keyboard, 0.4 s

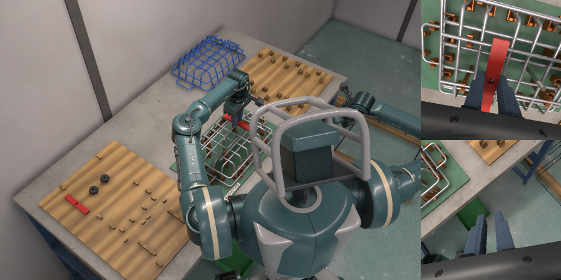R 402 1106 1006, -22 87 45, 90 0 43, 14. L 69 1156 1063, 0 100 0, -62 0 -79, 20. Base. Camera 1290, -2 77 64, 100 3 0

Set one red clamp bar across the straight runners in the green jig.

L> f3 x20
